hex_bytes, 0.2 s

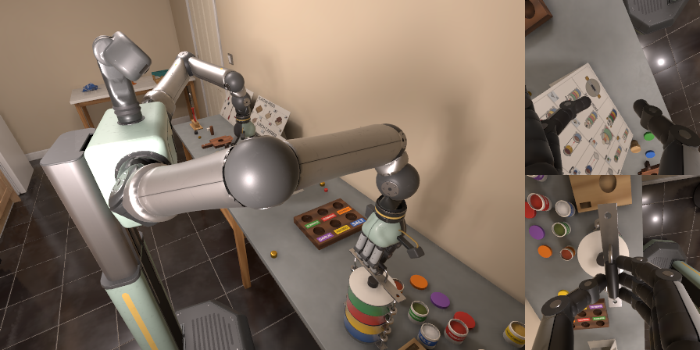R 237 561 455, -1 100 1, -91 -1 -41, 10, tips 0 -15 144, 23 13 146, 0 13 146, -23 12 146. L -109 591 1095, 0 100 0, -100 0 10, 53, tips 0 36 145, 23 -101 131, 0 -35 146, -23 -103 129. Base. Camera 1665, -4 55 84, 100 7 0

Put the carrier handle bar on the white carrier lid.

8717F59278018067EFFFF800800800800800800800800800800800800800800800800800800951800800800800800800800800800800800800800800800
